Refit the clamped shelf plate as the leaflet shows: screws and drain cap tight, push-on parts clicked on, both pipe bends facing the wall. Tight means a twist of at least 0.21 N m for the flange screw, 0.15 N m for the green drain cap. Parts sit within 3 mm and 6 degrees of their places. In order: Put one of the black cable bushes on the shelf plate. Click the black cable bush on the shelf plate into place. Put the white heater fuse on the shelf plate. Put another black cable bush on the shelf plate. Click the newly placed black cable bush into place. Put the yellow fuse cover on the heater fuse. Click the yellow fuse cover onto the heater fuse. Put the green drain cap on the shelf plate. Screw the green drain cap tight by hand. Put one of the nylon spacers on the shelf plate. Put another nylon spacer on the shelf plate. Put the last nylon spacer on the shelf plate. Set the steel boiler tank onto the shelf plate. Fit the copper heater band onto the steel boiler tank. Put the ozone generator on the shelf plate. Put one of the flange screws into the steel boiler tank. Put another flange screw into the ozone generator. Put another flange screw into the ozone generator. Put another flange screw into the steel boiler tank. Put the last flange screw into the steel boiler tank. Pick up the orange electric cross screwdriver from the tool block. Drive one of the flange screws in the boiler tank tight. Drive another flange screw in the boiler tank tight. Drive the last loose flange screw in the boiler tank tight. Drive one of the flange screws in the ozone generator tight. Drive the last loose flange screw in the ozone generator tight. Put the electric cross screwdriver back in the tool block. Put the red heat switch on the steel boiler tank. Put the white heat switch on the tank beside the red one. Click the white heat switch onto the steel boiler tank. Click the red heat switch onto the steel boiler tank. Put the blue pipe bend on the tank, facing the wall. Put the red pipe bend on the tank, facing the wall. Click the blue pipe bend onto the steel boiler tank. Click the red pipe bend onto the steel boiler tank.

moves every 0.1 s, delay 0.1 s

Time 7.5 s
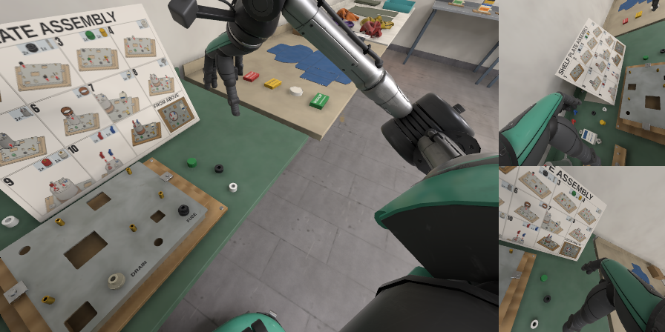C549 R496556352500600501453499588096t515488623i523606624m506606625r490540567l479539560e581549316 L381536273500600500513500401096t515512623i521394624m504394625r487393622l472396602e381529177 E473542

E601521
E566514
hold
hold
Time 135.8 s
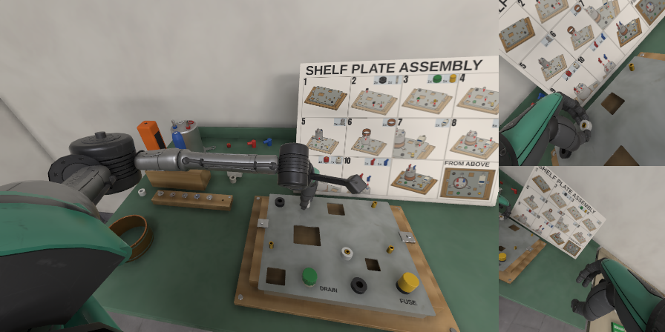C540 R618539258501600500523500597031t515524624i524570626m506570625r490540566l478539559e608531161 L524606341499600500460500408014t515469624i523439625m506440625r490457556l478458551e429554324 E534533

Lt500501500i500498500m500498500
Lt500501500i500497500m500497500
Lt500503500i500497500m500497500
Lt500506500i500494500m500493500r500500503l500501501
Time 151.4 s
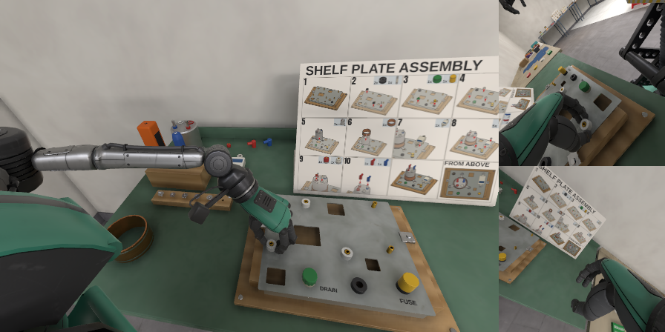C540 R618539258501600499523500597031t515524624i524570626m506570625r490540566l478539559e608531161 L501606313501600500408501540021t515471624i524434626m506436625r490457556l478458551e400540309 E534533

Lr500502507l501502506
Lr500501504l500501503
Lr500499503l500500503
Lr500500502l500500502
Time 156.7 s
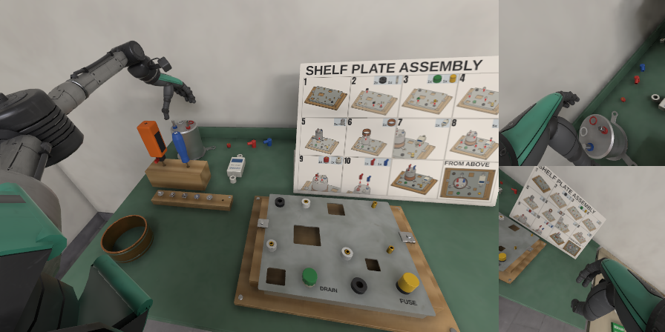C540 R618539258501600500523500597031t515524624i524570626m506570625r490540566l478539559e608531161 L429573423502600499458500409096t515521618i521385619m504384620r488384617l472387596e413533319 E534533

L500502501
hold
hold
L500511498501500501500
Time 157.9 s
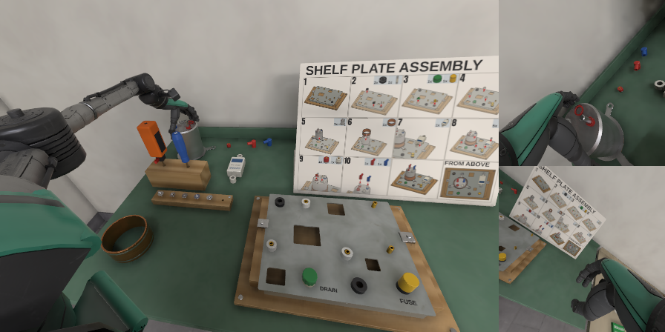C540 R618539258501600499523500597031t515524624i524570626m506570625r490540566l478539559e608531161 L428592423500600501459501409096t515521618i521385619m504384620r488384617l472387596e412539318 E534533

Lt500498502i500504502m500503502r500504502l500503502
Lt500495503i500506503m500505503r500506503l500505503
Li500506503m500505503r500506503l500504503
Lt500494503i500504503m500505503r500505503l500505504
Li500504502m500505502r500504502
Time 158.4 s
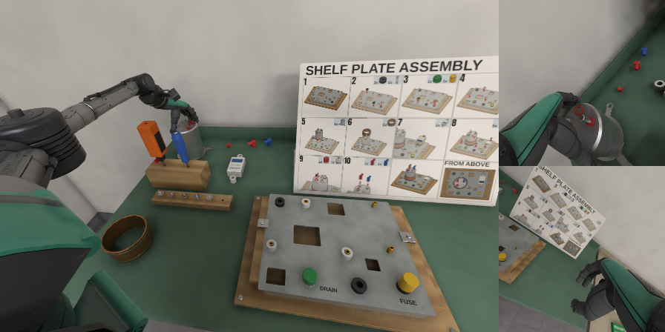C540 R618539258501600499523500597031t515524624i524570626m506570625r490540566l478539559e608531161 L428592423500600501459501409096t515517620i521391622m504388623r488389619l472392599e412539318 E534533

Lt500496502i500505502m500505502r500504501l500505503
Lt500495502i500505502m500505501r500505501l500504502
Li500502501m500504501r500506500
Lt500496501i500502501m500505500r500506500l501500500
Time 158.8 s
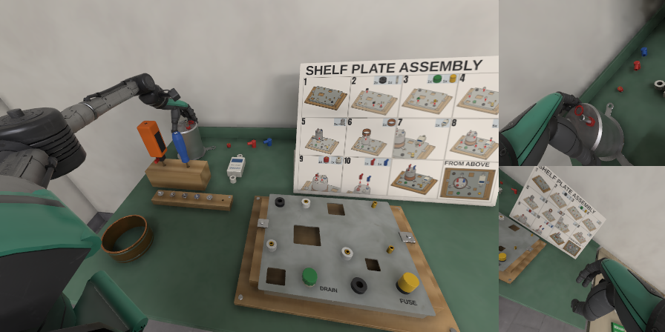C540 R618539258501600499523500597031t515524624i524570626m506570625r490540566l478539559e608531161 L428592423500600501459501409096t515512623i521396624m504395625r488395621l472398603e412539318 E534533

Lt500501500i500498499m500505500r500505500l500499500
Li500499500m500499500
Lt500482504i500510503m500504501l500504502
Lt501460504i499520504m500509501
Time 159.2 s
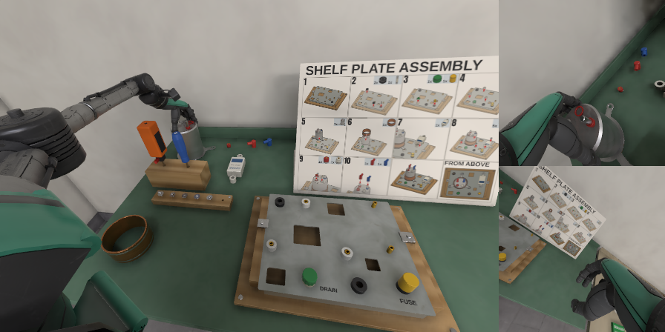C540 R618539258501600499523500597031t515524624i524570626m506570625r490540566l478539559e608531161 L428592423501600501459501409096t515512623i521396625m504397625r488401621l472398603e412539318 E534533

Lt502446499i499528504m500515500r500507501
Lt502449499i499528504m500516500r500509501
Lt502448498i499531503m500519499r500510501l500502501
Lt501448498
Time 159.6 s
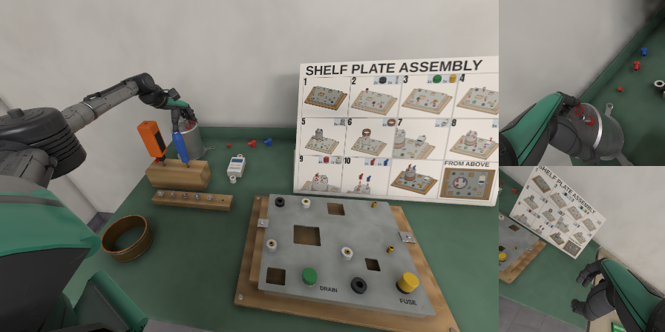C540 R618539258501600500523500597031t515524624i524570626m506570625r490540566l478539559e608531161 L428592423500600501459501409094t516506625i521397625m503398626r487401621l472402605e412539318 E534533

hold
hold
L500489499
L502477499500501500500
L508471496501506500500
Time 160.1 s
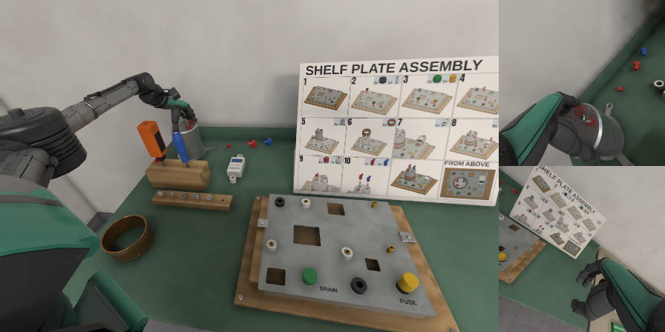C540 R618539258501600499523500597031t515524624i524570626m506570625r490540566l478539559e608531161 L428591422500600500459500409093t516507625i521399626m503399625r487402622l472403606e412538318 E534533

L515472491501513500500t499447498i499529503m501518500r501509501
L520475489500517500500
L522478488500518500500
L523481488500519500500
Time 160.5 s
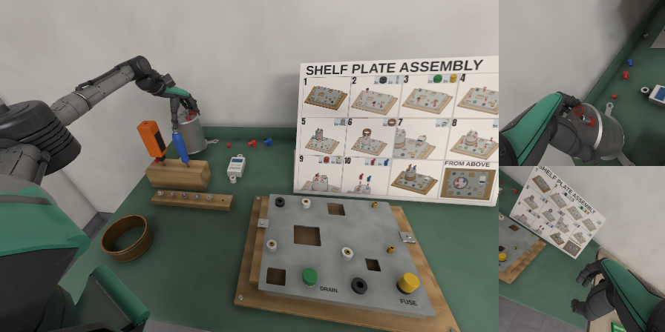C540 R618539258501600499524500597031t515524624i524570626m506570625r490540566l478539559e608531161 L434580420500600500445500416093t516507625i521399626m503399625r487402622l472403606e411536318 E534533

L522481487500519499500
L523481487500519499500
L523482486500519500500t498448498m501518500r502509501
L522484485500519500500
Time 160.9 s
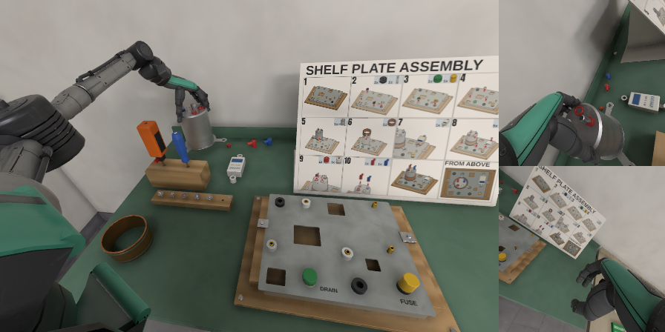C540 R618539258501600499523500597031t515524624i524570626m506570625r490540566l478539559e608531161 L443573415501600501424501435093t516507625i521399626m503399625r487402622l472403606e413535319 E534533

L522485484500519500500e506494503
L521487483500519500500e505494502
L520489481500519500500
L519492479499519500500
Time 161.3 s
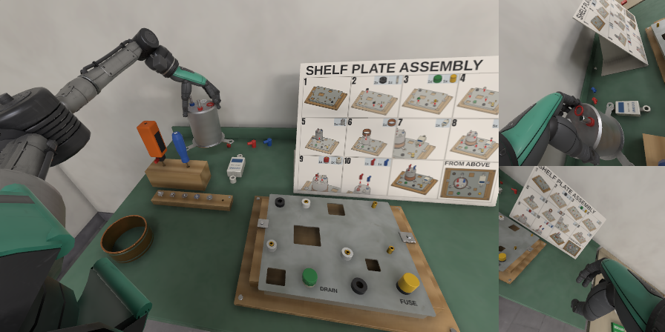C540 R618539258501600499523500597031t515524624i524570626m506570625r490540566l478539559e608531161 L453568408501600501409501458093t514507624i521399626m504398625r488402622l472403606e415533320 E534533

L519493478499519500500
L519495477500519500500
L519496476500519500500
L518497475500519500500
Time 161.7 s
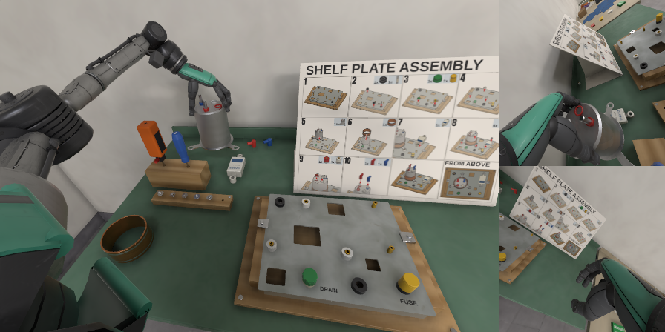C540 R618539258501600499523500597031t515524624i524570626m506570625r490540566l478539559e608531161 L461566399501600501401501486093t514507624i521399626m504398625r488402622l472403606e416533321 E534533

L518498475500519500500
L518498474499518500500
L518498474499518500500
L518498475500519499500e502498501
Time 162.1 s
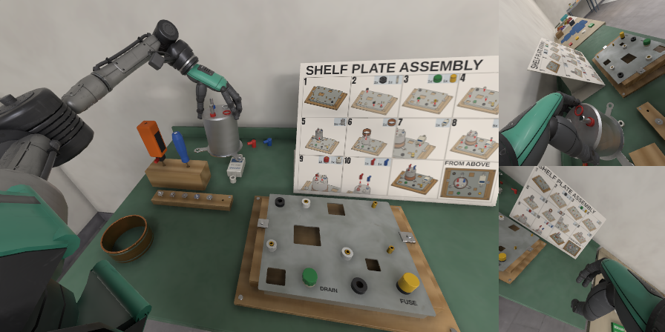C540 R618539258501600499523500597031t515524624i524570626m506570625r490540566l478539559e608531161 L469565389500600501401500514093t514507624i521399626m504398625r488402622l472403606e416534321 E534533

L518498475500519499500
L518497474500519500500
L518498474499519500500
L518498475499519500500
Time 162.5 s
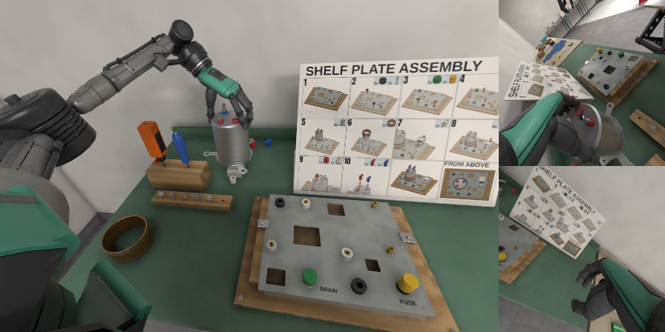C540 R618540258501600499523500597031t515524624i524570626m506570625r490540566l478539559e608531161 L477566379501600501409500540093t514507624i521399626m504398625r488402622l472403606e417534321 E534533

L518498475500519500500t500449499i499528503m501519500r501509501
L518498475500519500500
L518498474500519500500
L518498474500519500500e509498504
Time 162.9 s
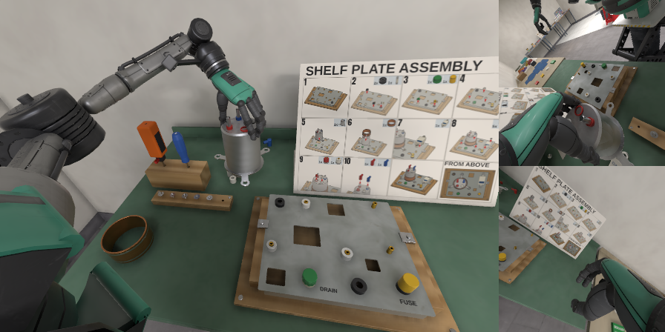C540 R618540258501600499523500597031t515524624i524570626m506570625r490540566l478539559e608531161 L485566368501600501424500564093t514507624i521399626m504399625r488402622l472403606e420535323 E534533

L518498474500519500500e510498504
L518498475499519500500e511498504
L518498475499519500500
L518498474500519500500
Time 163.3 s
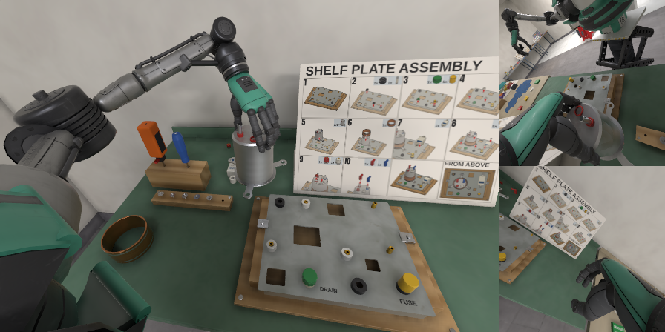C540 R618539258501600499523500597031t515524624i524570626m506570625r490540566l478539559e608531161 L492566358501600500445500583093t514508624i521399626m504399625r488402622l472403606e424534325 E534533

L518497474500518500500t501448499
L517498474500518500500
L517498474500519500500
L518498475500519500500
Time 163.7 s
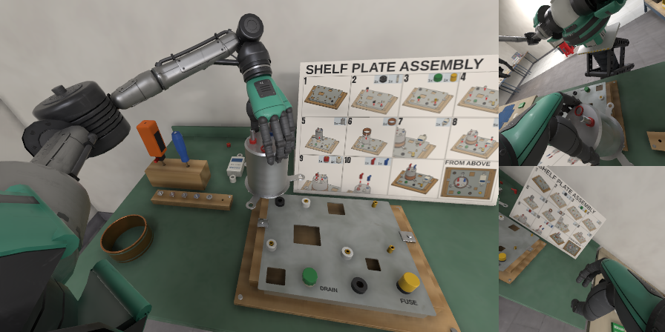C540 R618539258501600499523500597031t515524624i524570626m506570625r490540566l478539559e608531161 L500565347501600500469500595093t514508624i521399626m504399625r488402622l472403606e430534327 E534533

L518499475499519500500
L518499475499519500500
L518498474500519500500e521497503
L517497474500519500500e521496502
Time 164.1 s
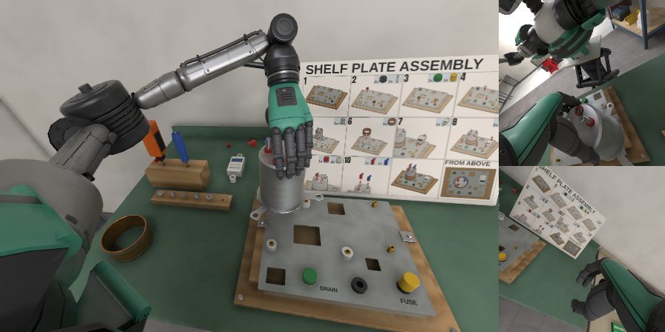C540 R618539258501600499523500597031t515524624i524570626m506570625r490540566l478539559e608531161 L508565337501600500497501600093t514508624i521399626m504399625r488402622l472403606e439535328 E534533

L517497474500519500500t502449499i498527502e521493501
L518499474500518500500e523488501
L517500476500518500500e522484500
L513506481500515500500e516491499
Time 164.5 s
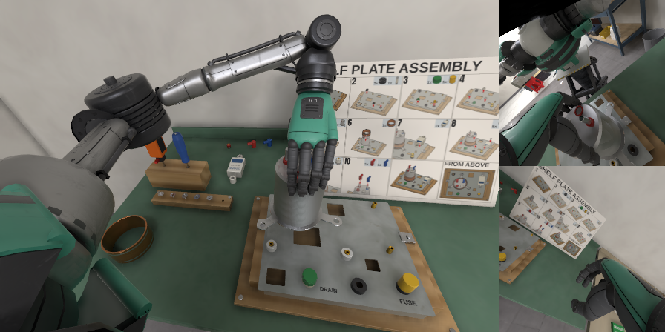C540 R618540258501600499523500597031t515524624i524570626m506570625r490540566l478539559e608531161 L516566326500600500525500597093t515508624i521400626m504399625r488402622l472403606e448532329 E534533

L509511486499510499500e513500500
L504516492499505499500e505504500
L501515497e503506501
L500507500
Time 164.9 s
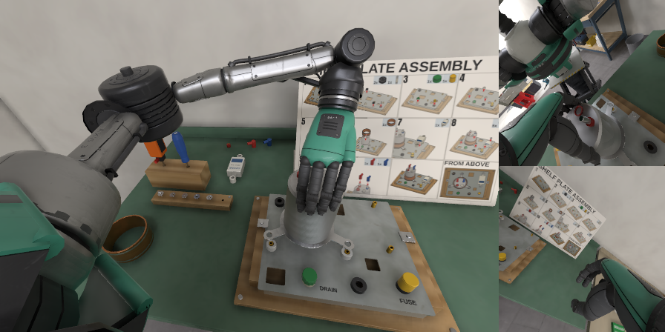C540 R618540258501600499523500597031t515524624i524570626m506570625r490540566l478539559e608531161 L520571320501600499541501591093t515508624i521400626m504399625r488402622l472403606e454531330 E534533

hold
hold
hold
hold
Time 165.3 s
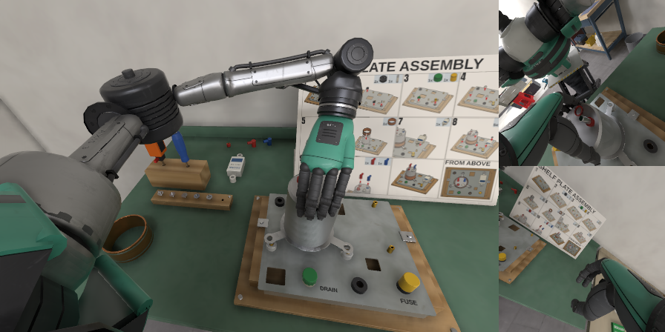C540 R618539258501600499523500597031t515524624i524570626m506570625r490540566l478539559e608531161 L520573320501600499541501591093t516508624i521400626m504399625r488402622l472403606e453531329 E534533

hold
L500499500
L500501500500501499500
L499503500499501498500t499449499
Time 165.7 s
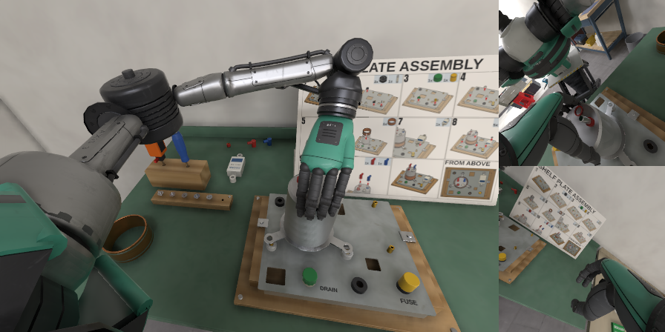C540 R618539258501600499523500597031t515524624i524570626m506570625r490540566l478539559e608531161 L520573320501600499541500591093t516508624i521400626m504399625r488402622l472403606e453531329 E534533

L498503500499501497500
L498503500499501497500
L499502500499501498500
L500503500
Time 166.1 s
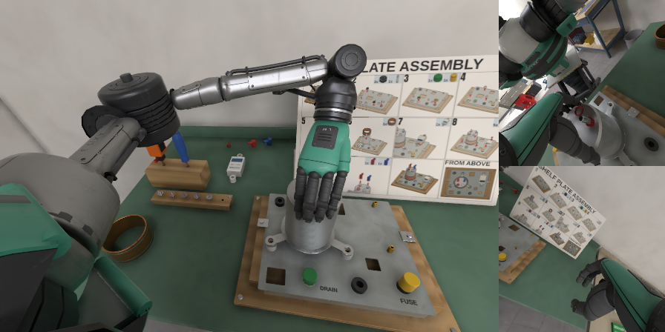C540 R618539258501600499523500597031t515524624i524570626m506570625r490540566l478539559e608531161 L520575320505600498542500591093t515508624i521400626m504399625r488402622l472403606e452533329 E534533

L500503500
L500503500
L499498500
hold
hold
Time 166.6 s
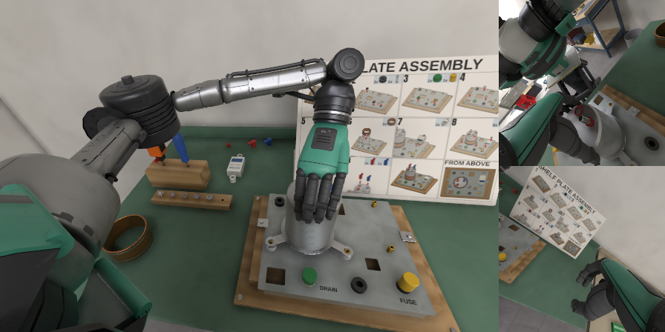C540 R618539258501600500523500597031t515524624i524570626m506570625r490540566l478539559e608531162 L520576320505600497542501591093t515508624i521400626m504399625r488402622l472403606e452533330 E534533

hold
hold
hold
L499499499500500499500
L498501499500500498500
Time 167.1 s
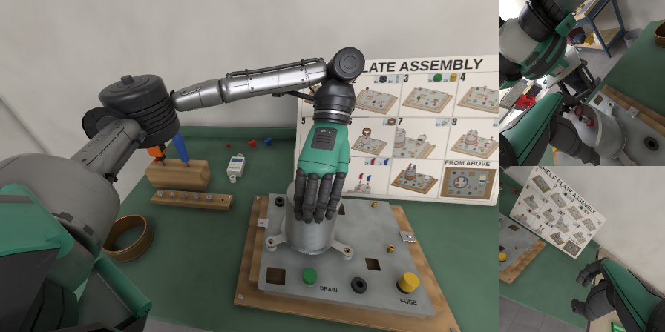C540 R618539258501600499523500597031t515524624i524570626m506570625r490540566l478539559e608531161 L520576320505600497542500591093t515508624i521400626m504399625r488402622l472403606e452533330 E534533

L498501500500499498500
hold
L498501500500500500500
L498501500500501500500
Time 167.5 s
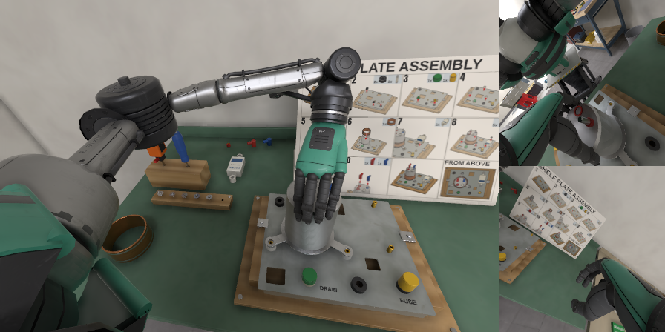C540 R618539258501600500523500597031t515524624i524570626m506570625r490540566l478539559e608531161 L520576320507600497541500591093t514508624i520400626m504399625r488402622l472403606e450534330 E534533

L498500499
L498500498
L499501498
L499501498500499500500
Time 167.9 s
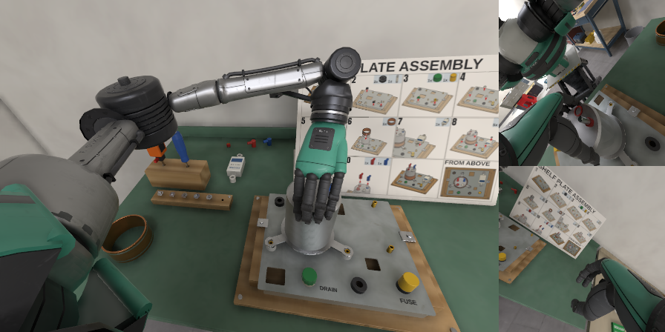C540 R618539258501600499523500597031t515524624i524570626m506570625r490540566l478539559e608531161 L520576320507600497542500591093t514508624i520400626m504399625r487402622l472403606e450534330 E534533

L500501498500500500500
L501499500t500450499m500519500r502509501
L501499501500501500500
hold
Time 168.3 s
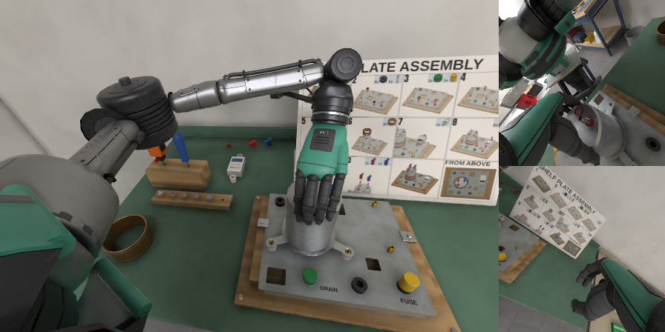C540 R618539258501600499523500597031t515524624i524570626m506570625r490540566l478539559e608531161 L520576320507600497542500591093t515508624i521400626m504399625r488402622l472403606e451534330 E534533

L499499501
L498499501500499500500
hold
L500500499500501500500
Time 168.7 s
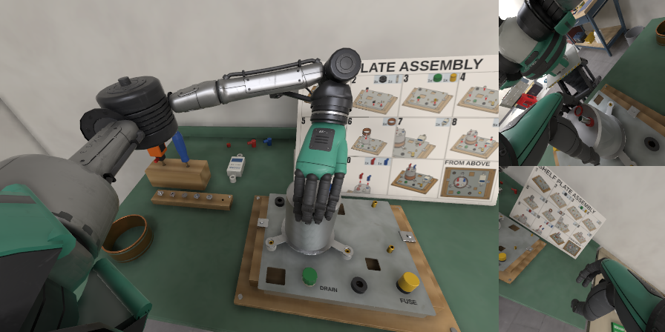C540 R618539258501600499523500597031t515524624i524570626m506570625r490540566l478539559e608531161 L520576320507600497541500591093t514508624i521400626m504399625r488402622l472403606e450534330 E534533

hold
hold
hold
L500498500
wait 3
L500500500t499470503i499515503m501512501r501505501
Lt500495501i500503501m500502500r500501500
Lt500501500i500499500m500499500r500499500l500499500
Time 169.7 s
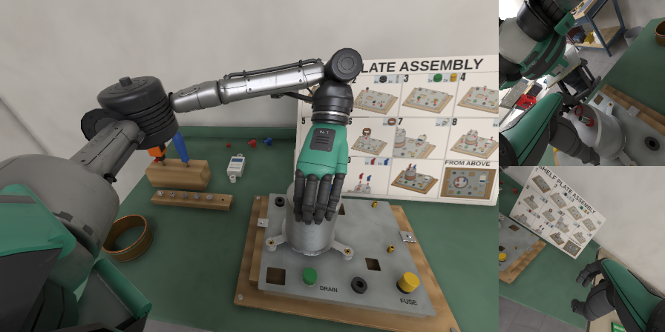C540 R618539258501600500523500597031t515524624i524570626m506570625r490540566l478539559e608531161 L520576320506600497542500591095t515508624i521398625m504398626r488402622l472403606e451534330 E534533

Lt500501500m500499500r500499500l500498499
Lt500501500i500499500m500498500r500498500l500498499
Li500499500m500498500r500497500l500497499
Lt500506497i500494497m500493498r500490498l500493496
Lt500510494i500488494m500491496r500487496l500493496
